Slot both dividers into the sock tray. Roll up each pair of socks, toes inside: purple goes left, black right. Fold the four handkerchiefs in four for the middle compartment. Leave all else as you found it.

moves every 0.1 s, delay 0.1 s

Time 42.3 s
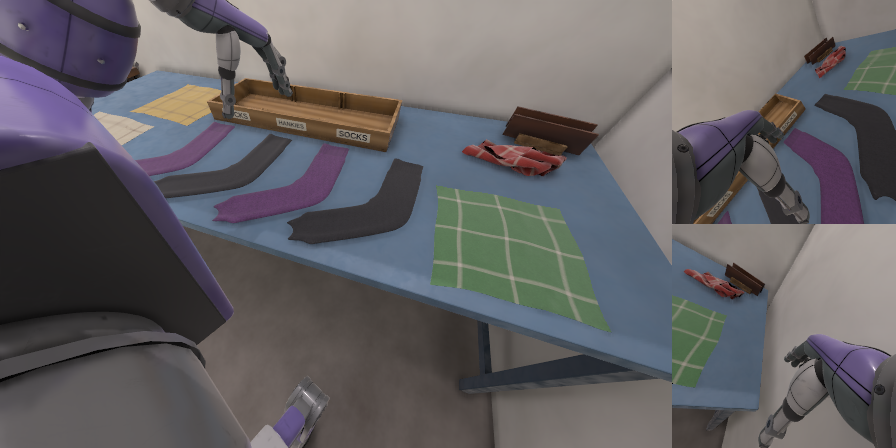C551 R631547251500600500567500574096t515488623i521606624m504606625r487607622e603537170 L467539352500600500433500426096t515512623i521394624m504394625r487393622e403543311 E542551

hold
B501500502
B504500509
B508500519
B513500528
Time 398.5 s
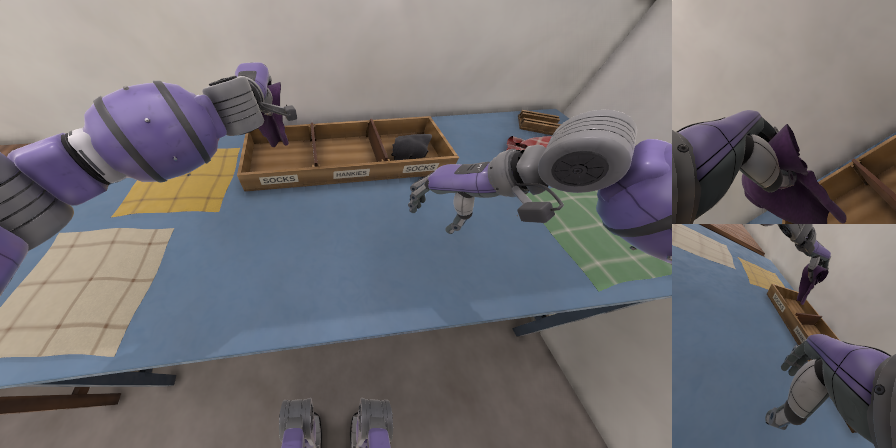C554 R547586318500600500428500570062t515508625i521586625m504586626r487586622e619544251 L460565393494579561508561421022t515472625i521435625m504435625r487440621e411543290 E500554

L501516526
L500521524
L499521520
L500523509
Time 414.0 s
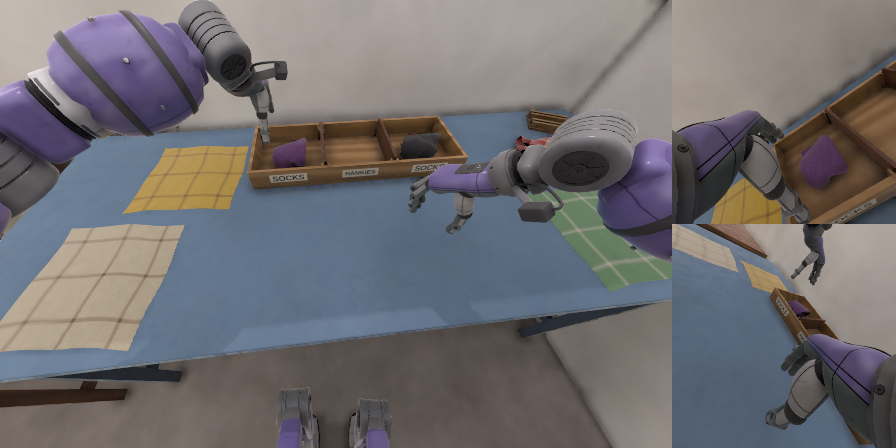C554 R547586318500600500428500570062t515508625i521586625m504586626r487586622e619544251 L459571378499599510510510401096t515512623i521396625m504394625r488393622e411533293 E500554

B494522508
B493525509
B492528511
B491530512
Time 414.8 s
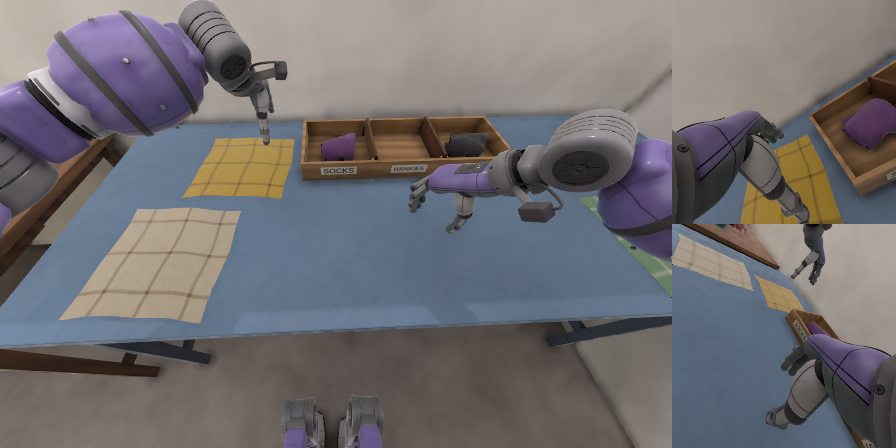C554 R547586318500600500428500570062t515508625i521586625m504586626r487586622e619544251 L459571378499599510510510401096t515512623i521396625m504394625r488393622e411533292 E500554

B489537515
B489538515
B489539515
B489539515
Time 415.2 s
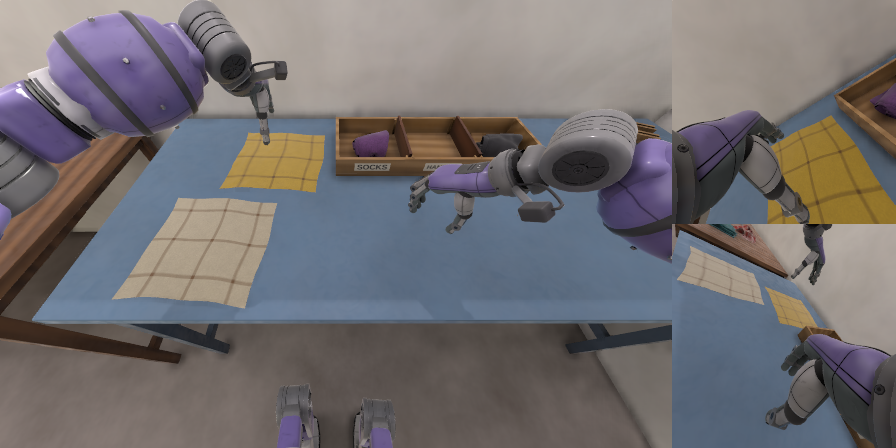C554 R547586318500600500428500570062t515508625i521586625m504586626r487586622e621544251 L459571378499599510510510401096t515512623i521396625m504394625r488393622e413533294 E500554

B489538515
B489538515
B489538515
B490537515
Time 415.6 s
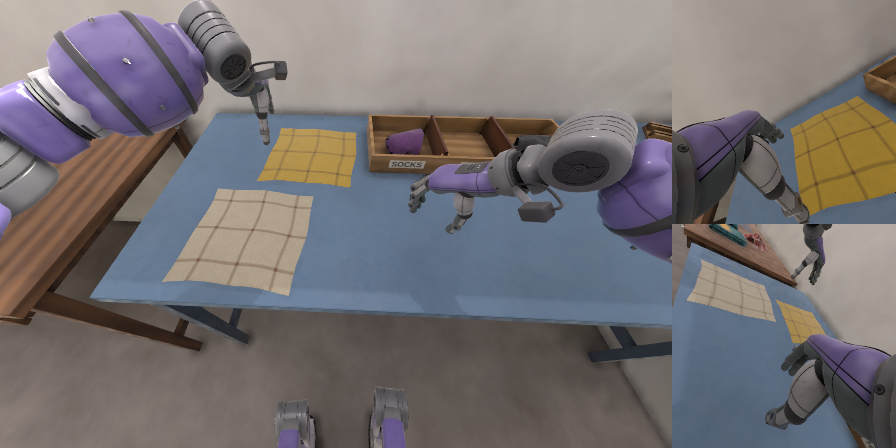C554 R547586318500600500428500570062t515508625i521586625m504586626r487586622e619544251 L459571378499599510510510401096t515512623i521396625m504394625r488393622e411533293 E500554

B490535514
B490533513
B491532512
B492531512
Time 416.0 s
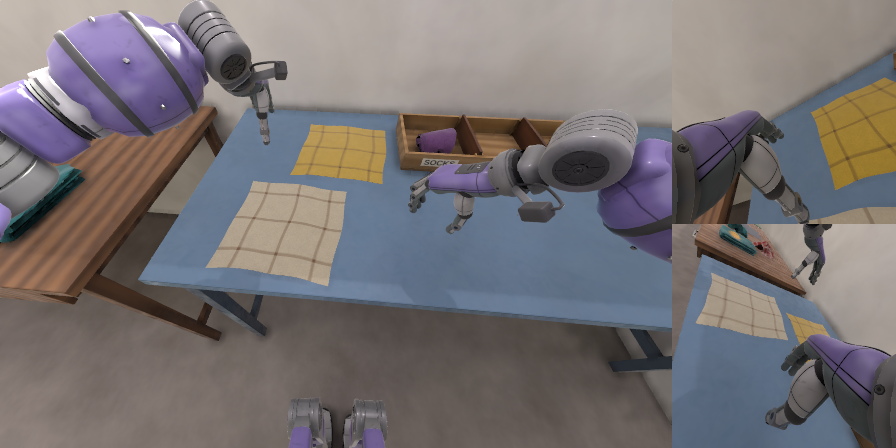C554 R547586318500600500428500570062t515508625i521586625m504586626r487586622e621544251 L459571378499599510510510401096t515512623i521396625m504394625r488393622e413533293 E500554

B492528511
B493525510
B494523509
B494521508
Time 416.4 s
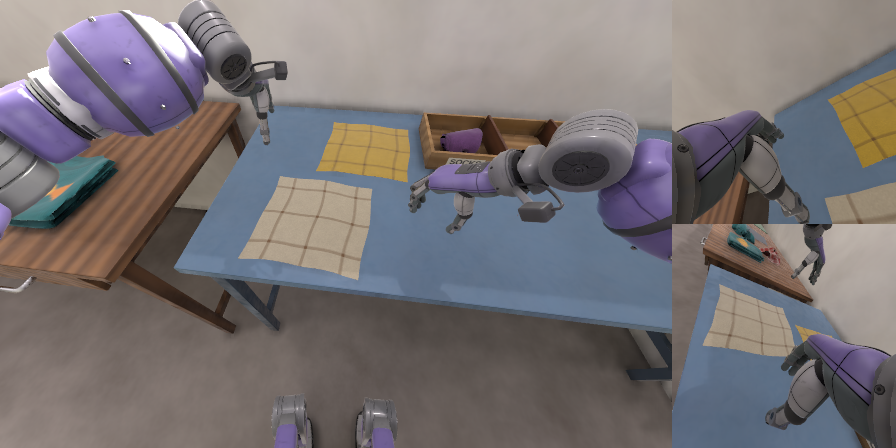C554 R547586318500600500428500570062t515508625i521586625m504586626r487586622e619544251 L459571378499599510510510401096t515512623i521396625m504394625r488393622e411533293 E500554

B495517507
B496514506
B497511504
B498509503
